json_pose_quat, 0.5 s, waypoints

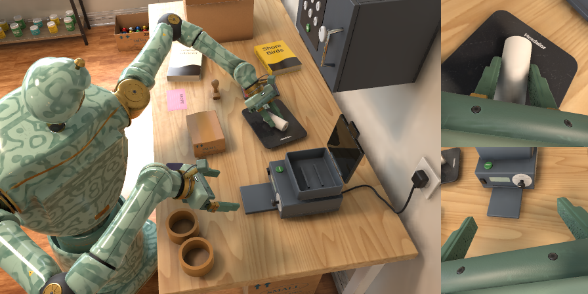R 532 175 961, 40 69 -61, 87 -48 3, 110. L 445 603 822, 75 -8 -65, -10 -100 1, 36. Camera 873 -260 1749, -41 52 -75, 80 59 -3
{"right": {"position": [0.532, 0.175, 0.961], "rotation": [0.213, -0.768, -0.462, -0.390], "gripper": 0.110}, "left": {"position": [0.445, 0.603, 0.822], "rotation": [0.022, 0.908, -0.043, 0.415], "gripper": 0.036}}

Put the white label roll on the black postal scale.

{"left": {"position": [0.446, 0.604, 0.822], "gripper": 0.068}}
